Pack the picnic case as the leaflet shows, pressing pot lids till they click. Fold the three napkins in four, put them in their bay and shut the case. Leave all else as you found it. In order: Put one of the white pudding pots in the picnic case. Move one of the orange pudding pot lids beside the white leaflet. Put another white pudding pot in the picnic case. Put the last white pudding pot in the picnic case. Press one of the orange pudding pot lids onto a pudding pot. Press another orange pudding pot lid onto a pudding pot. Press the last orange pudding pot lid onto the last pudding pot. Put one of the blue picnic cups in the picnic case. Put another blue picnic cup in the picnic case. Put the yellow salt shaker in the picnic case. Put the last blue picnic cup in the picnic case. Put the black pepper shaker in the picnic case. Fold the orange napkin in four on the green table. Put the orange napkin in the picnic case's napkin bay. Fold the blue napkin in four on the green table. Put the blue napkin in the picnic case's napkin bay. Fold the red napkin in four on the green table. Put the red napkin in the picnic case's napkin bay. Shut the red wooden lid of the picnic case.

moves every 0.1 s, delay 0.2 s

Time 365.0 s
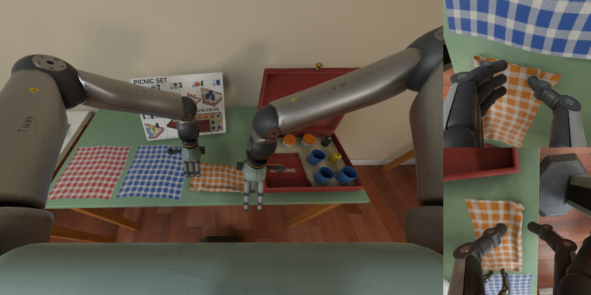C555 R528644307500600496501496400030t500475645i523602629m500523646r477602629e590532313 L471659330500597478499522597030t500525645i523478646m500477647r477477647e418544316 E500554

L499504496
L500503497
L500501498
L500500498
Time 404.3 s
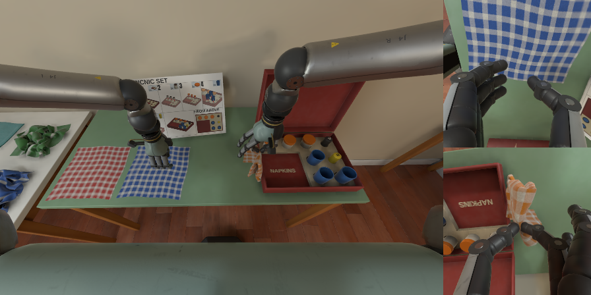C555 R535621329500600500400500499000t500494645i523578645m500511646r477578645e599520306 L445639332500600500499500600030t500525645i523478646m500477647r477477647e389532298 E500554

R501516500500500502500
R507515499500500503500
R512511499501500503500
R515509498501500503500
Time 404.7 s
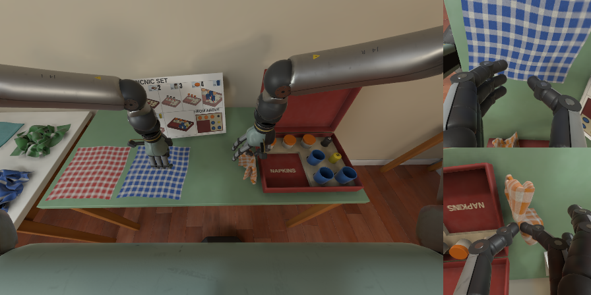C555 R534628329499600500400499499000t500494645i523578645m500511646r477578645e599525307 L445639331500600500499500600030t500525645i523478646m500477647r477477647e389532298 E500554

R516507499500500503500
R516506499500500503500
R516506499
R515506499500500502500
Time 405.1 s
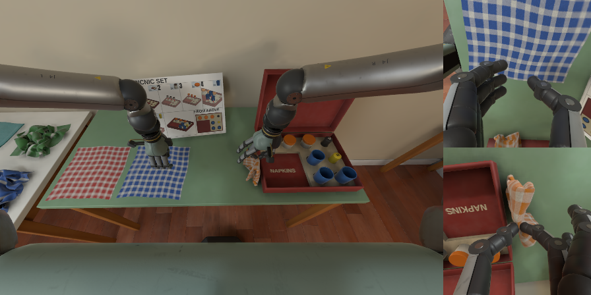C555 R540632329493600500400493499000t500494645i523578645m500511646r477578645e607529304 L444639332500600500499500600030t500525645i523478646m500477647r477477647e388532298 E500554

R515506499500500503500
R515506499500500503500
R515506499500500502500
R515505499500500502500
